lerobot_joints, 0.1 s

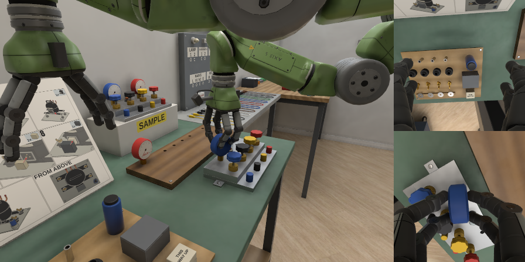R joints -23 5 13 95 121 146 167, 445 -41 77, 0 0 -100, 93 -37 0, 23, tips 19 -21 146, 18 18 146, -18 20 146, -18 -18 145. L joints 16 -2 72 40 124 142 -161, 529 323 193, 0 0 -100, 0 -100 0, 126, tips 18 74 147, 18 -74 147, -18 -74 147, -18 74 147. Torso joints 838. Base. Camera 156 473 323, 55 -76 -35, -81 -59 0
{"right_j1.pos": -23.3, "right_j2.pos": 4.6, "right_j3.pos": 12.8, "right_j4.pos": 94.6, "right_j5.pos": 121.3, "right_j6.pos": 146.1, "right_j7.pos": 166.7, "right_grip.pos": 18, "right_thumb_x.pos": 18.8, "right_thumb_y.pos": -21.1, "right_thumb_z.pos": 145.9, "right_index_x.pos": 18.4, "right_index_y.pos": 17.9, "right_index_z.pos": 145.8, "right_middle_x.pos": -18.4, "right_middle_y.pos": 20.3, "right_middle_z.pos": 145.6, "right_ring_x.pos": -18.4, "right_ring_y.pos": -18.4, "right_ring_z.pos": 145.5, "left_j1.pos": 15.6, "left_j2.pos": -1.9, "left_j3.pos": 72.2, "left_j4.pos": 39.7, "left_j5.pos": 124.4, "left_j6.pos": 142.2, "left_j7.pos": -161.2, "left_grip.pos": 100, "left_thumb_x.pos": 18.4, "left_thumb_y.pos": 74.0, "left_thumb_z.pos": 146.6, "left_index_x.pos": 18.4, "left_index_y.pos": -74.1, "left_index_z.pos": 146.5, "left_middle_x.pos": -18.4, "left_middle_y.pos": -74.1, "left_middle_z.pos": 146.5, "left_ring_x.pos": -18.4, "left_ring_y.pos": 74.1, "left_ring_z.pos": 146.5, "t1.pos": 838.0, "forward.pos": 0.0, "left.pos": 0.0, "turn_left.pos": 0.0}

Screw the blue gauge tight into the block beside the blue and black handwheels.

{"right_j1.pos": -23.3, "right_j2.pos": 4.5, "right_j3.pos": 12.8, "right_j4.pos": 94.6, "right_j5.pos": 121.3, "right_j6.pos": 146.2, "right_j7.pos": 166.5, "right_grip.pos": 22, "right_thumb_x.pos": 18.8, "right_thumb_y.pos": -23.6, "right_thumb_z.pos": 146.0, "right_index_x.pos": 18.4, "right_index_y.pos": 20.3, "right_index_z.pos": 145.9, "right_middle_x.pos": -18.4, "right_middle_y.pos": 22.7, "right_middle_z.pos": 145.7, "right_ring_x.pos": -18.4, "right_ring_y.pos": -21.3, "right_ring_z.pos": 145.5, "left_j1.pos": 15.6, "left_j2.pos": -1.9, "left_j3.pos": 72.2, "left_j4.pos": 39.7, "left_j5.pos": 124.4, "left_j6.pos": 142.1, "left_j7.pos": -161.2, "left_grip.pos": 100, "left_thumb_x.pos": 18.4, "left_thumb_y.pos": 74.0, "left_thumb_z.pos": 146.6, "left_index_x.pos": 18.4, "left_index_y.pos": -74.1, "left_index_z.pos": 146.5, "left_middle_x.pos": -18.4, "left_middle_y.pos": -74.1, "left_middle_z.pos": 146.5, "left_ring_x.pos": -18.4, "left_ring_y.pos": 74.1, "left_ring_z.pos": 146.5, "t1.pos": 838.1, "forward.pos": 0.0, "left.pos": 0.0, "turn_left.pos": 0.0}
